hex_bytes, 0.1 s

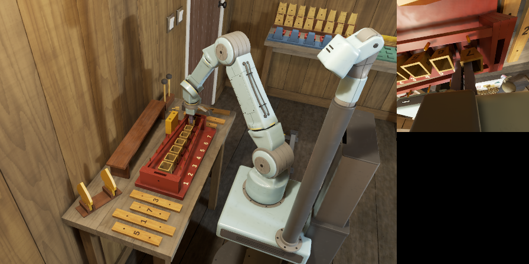R 13 872 1189, 3 99 10, 31 -10 95, 3. Base. Camera 979, 3 62 78, 100 -5 0

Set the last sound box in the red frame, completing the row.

8007FA8427FF7FE81BFFF800800800
